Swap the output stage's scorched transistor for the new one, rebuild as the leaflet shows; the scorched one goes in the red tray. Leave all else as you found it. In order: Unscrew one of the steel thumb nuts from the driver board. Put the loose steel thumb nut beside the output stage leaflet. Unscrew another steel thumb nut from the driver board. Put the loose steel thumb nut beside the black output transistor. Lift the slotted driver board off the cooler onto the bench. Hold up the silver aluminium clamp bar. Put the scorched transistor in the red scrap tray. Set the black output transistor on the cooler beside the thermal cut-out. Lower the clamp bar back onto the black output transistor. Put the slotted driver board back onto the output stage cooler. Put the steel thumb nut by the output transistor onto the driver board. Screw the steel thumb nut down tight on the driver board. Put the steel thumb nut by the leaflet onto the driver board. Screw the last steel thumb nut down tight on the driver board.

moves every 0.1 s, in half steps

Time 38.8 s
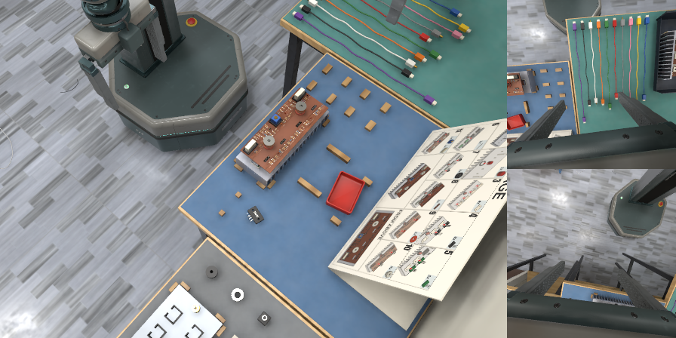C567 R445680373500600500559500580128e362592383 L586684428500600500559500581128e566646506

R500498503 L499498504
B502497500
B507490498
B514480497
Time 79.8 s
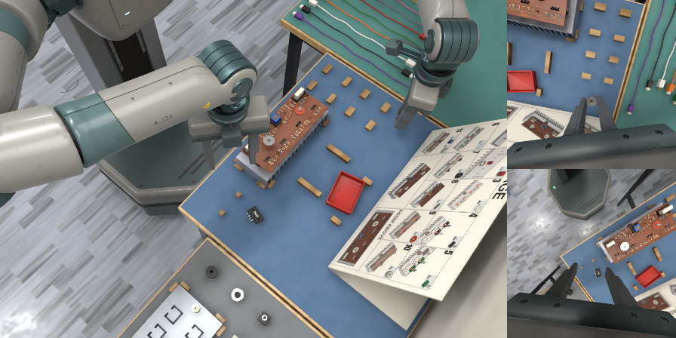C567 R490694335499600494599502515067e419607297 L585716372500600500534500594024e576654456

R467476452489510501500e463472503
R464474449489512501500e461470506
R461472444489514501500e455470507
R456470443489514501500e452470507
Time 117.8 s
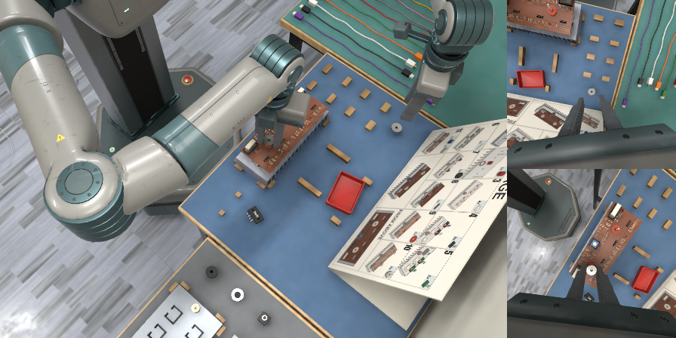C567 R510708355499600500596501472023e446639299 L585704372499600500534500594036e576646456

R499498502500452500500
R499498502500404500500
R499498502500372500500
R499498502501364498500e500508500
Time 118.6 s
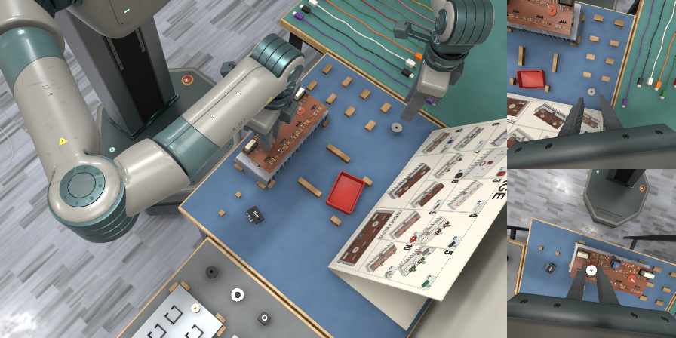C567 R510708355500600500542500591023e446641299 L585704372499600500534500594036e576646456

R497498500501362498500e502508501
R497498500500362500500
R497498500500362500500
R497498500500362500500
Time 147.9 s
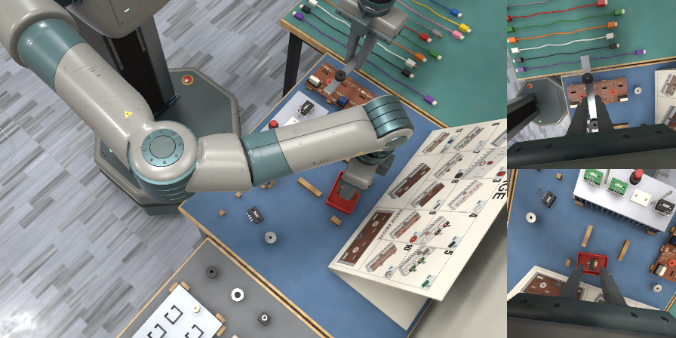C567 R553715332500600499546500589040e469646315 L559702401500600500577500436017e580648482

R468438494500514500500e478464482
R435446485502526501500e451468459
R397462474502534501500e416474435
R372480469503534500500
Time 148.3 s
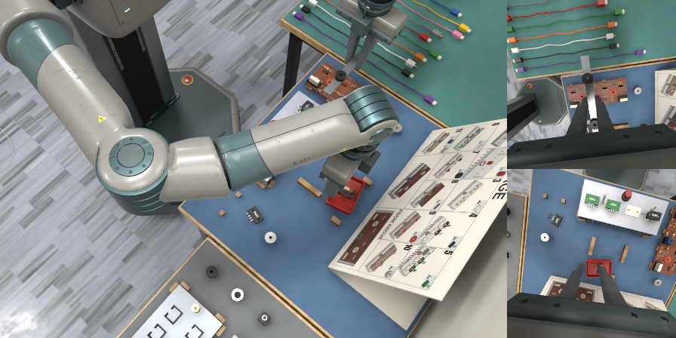C567 R544707330500600500557500582040e461640308 L559702401500600500577500436017e580648482

R356494466502536501500
R352498465502536501500
R351502467502536501500
R358508468502534501504
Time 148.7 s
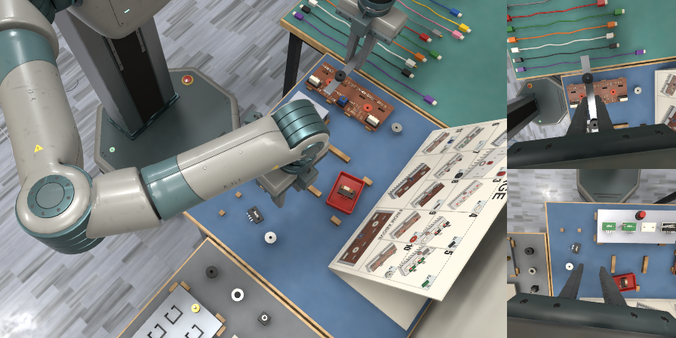C567 R515706323501600499576500566040e438640295 L559702401500600500577500436017e580648482

R386526475503532503500e400512464
R419544482503530503500e433524478
R457554493503520503500e465526489
R481552497e488530495
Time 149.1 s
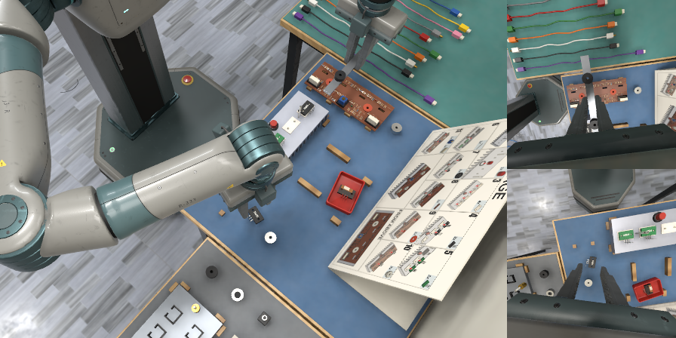C567 R502714319500600501585499553044e422643289 L558702401500600500577500436017e580648482

R494534501
R496514502500500500503
hold
R499498502500500500497
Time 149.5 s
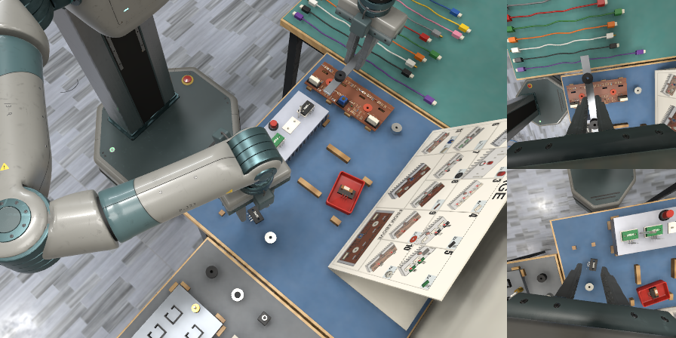C567 R501717319500600501585499552047e422645289 L559702401500600500577500436017e580648482

hold
hold
R499498502
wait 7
R500498503
hold
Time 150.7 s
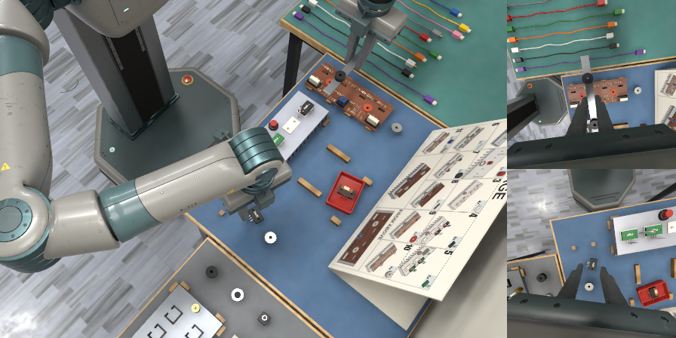C567 R502717319500600501585500552042e422645289 L559702401500600500577500436017e580648482

hold
hold
R499514502497500500500
R500530500
R500542500
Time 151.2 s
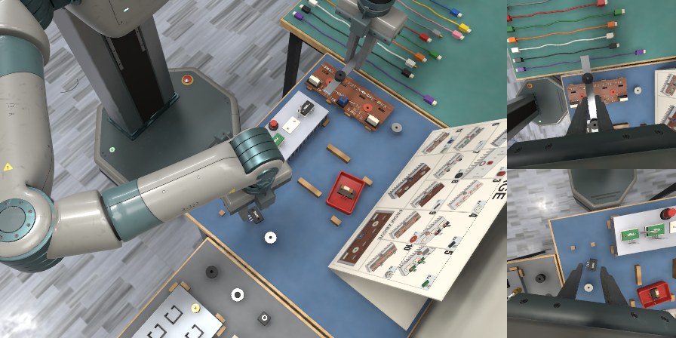C567 R502719320500600500585500552042e423647289 L559702401500600500577500436017e580648482

R500544500
R499542502
R497536500
R497524500
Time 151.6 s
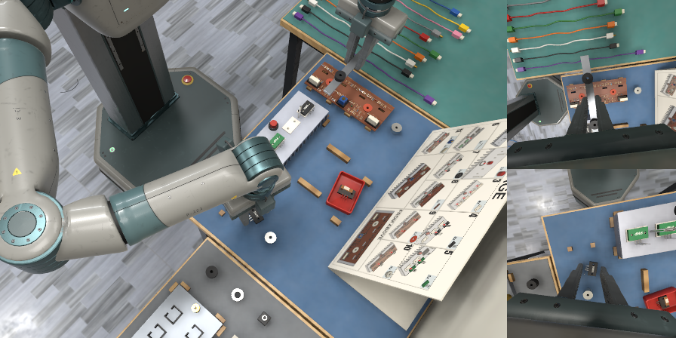C567 R502726320499600500585500552042e423651290 L559702401500600500577500436017e580648482

hold
hold
hold
R499498502498500499496
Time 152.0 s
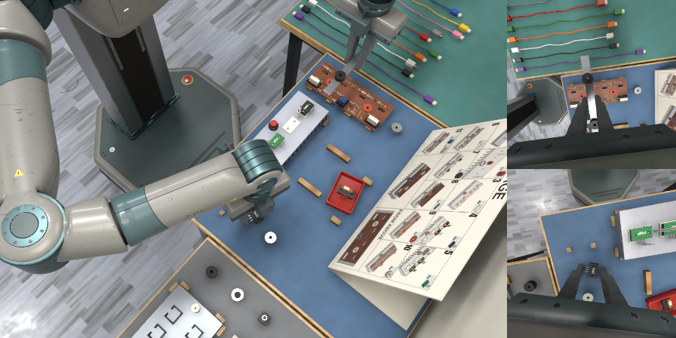C567 R502729319500600500585500552042e423652290 L559702401500600500577500436017e580648482

hold
R499498502500500500496
hold
R499498502500500500496
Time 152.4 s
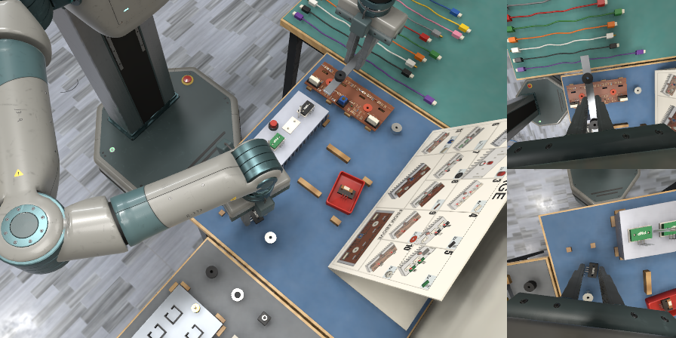C567 R502729320500600500585500552034e423652290 L559702401500600500577500436017e580648482

hold
R499498502500500500496
hold
hold
hold
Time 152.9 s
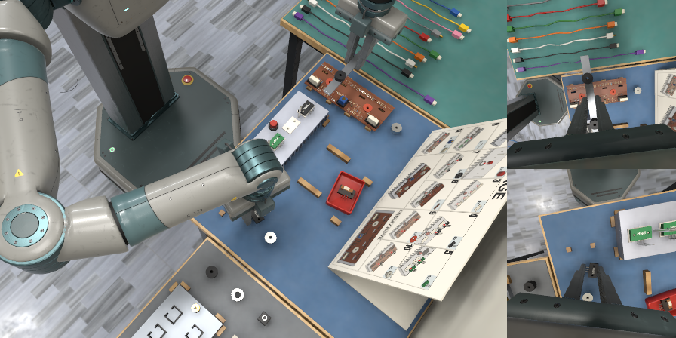C567 R502729320500600500585500552029e423652290 L559702401500600500577500436017e580648482

R497498500500500500496
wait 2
R499478502
R499458502
R499440502
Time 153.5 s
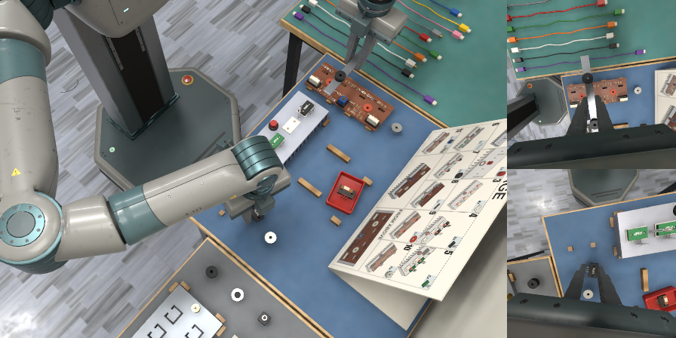C567 R502725319500600500585500552029e423650290 L559702401500600500577500436017e580648482

R499434502e503462500 Le501502498
R499430502
R499430502500496500500
R499434504500484500500
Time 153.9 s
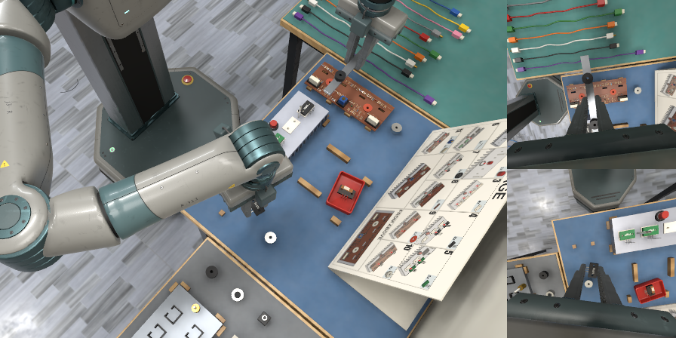C567 R502713319500600500584500554029e423644289 L559702401500600500577500436017e580648482

R502442510500466500500
R511448530500436500500
R522454555500410500500
R537464590499398502500e573480525
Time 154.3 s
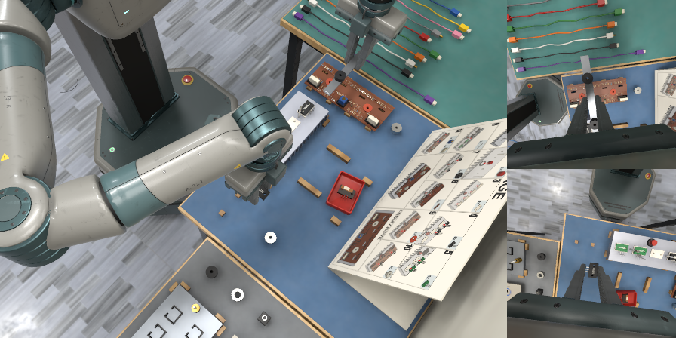C567 R505704326500600500555500583029e426639291 L558702401500600500577500436017e580648482

R549476616499394502500e596484535
R555488631500392500500e606492544
R556496635500390500500e608500551
R556498635501392498500
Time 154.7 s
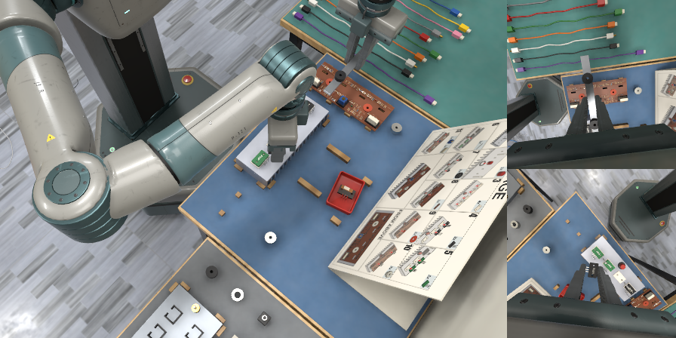C567 R513702346500600499500501600029e444637298 L559703401500600500577500436017e580648482

R553500633500394500500
R546512617502396501500
R537522593500402500500
R521526556501426498500
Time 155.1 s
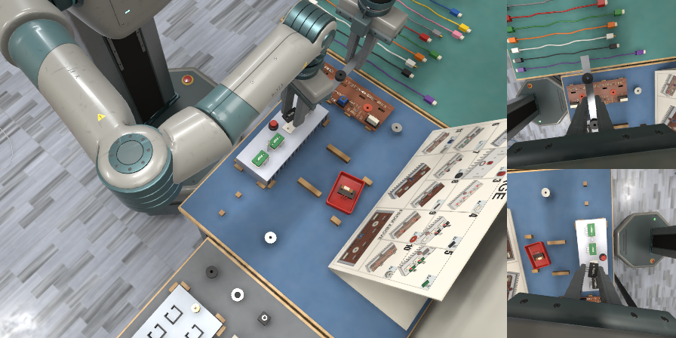C567 R523704368499600499434500575029e461639309 L559702401500600500577500436017e580648482

R509524526501452498500
R501530506501476498500
R499536502
R497544500e501526498
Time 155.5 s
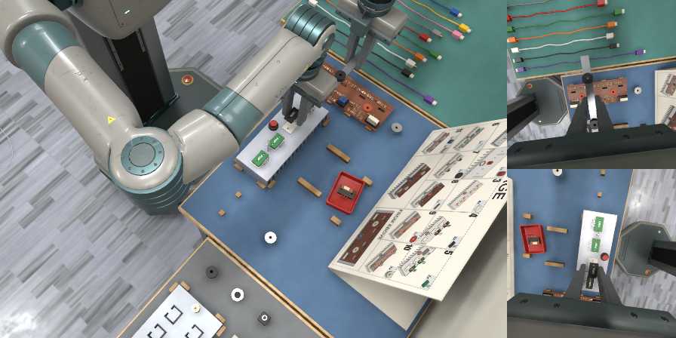C567 R524710370500600500423500564029e464643311 L559702401500600500577500436017e580648482

R497544500e501526498
R497532500e501518498
hold
hold
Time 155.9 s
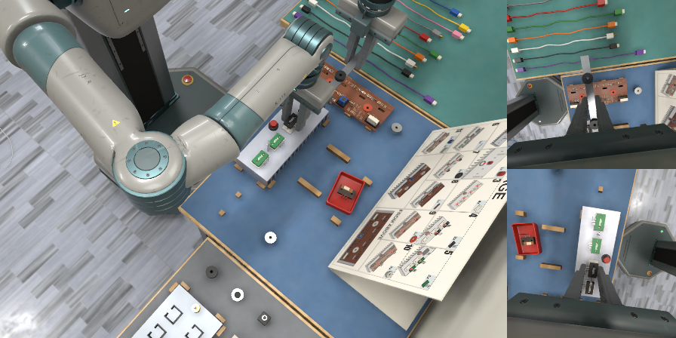C567 R524716370500600499423500564029e464646311 L559702401500600500577500436017e580648482

R496498499
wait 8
R498500499
R498504499500498500500
R498508499
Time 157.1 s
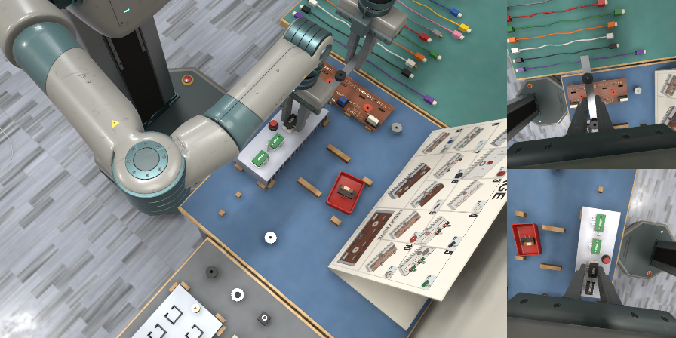C567 R524716370500600499423500564029e464647311 L559702401500600500577500436017e580647482

R498508499
R498508499
R498508499501500498500
R497508500
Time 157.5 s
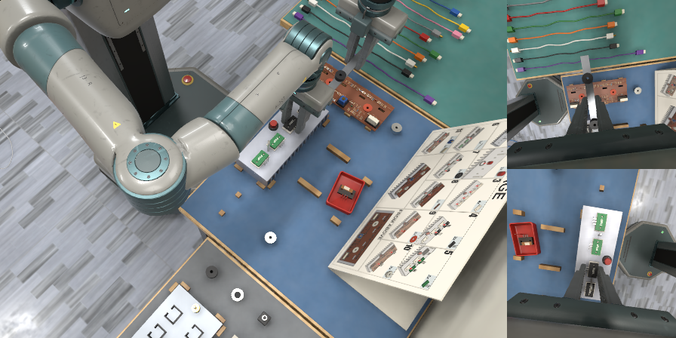C567 R524718370500600500423500564029e464648311 L559702401500600500577500436017e580647482

hold
R497502500
hold
R497500500500500500514
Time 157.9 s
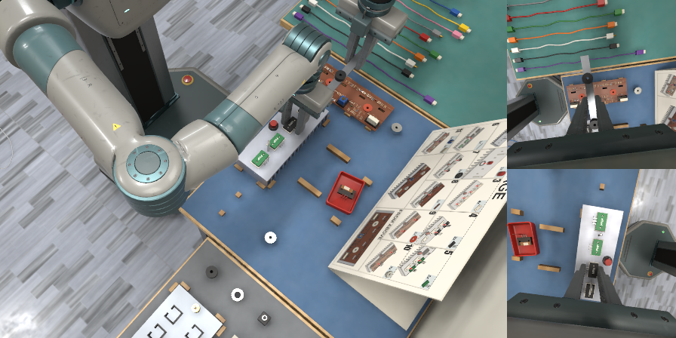C567 R524719370500600500423500564029e463649310 L559702401500600500577500436017e580647482

R497498500500500500509
hold
hold
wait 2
R497480500
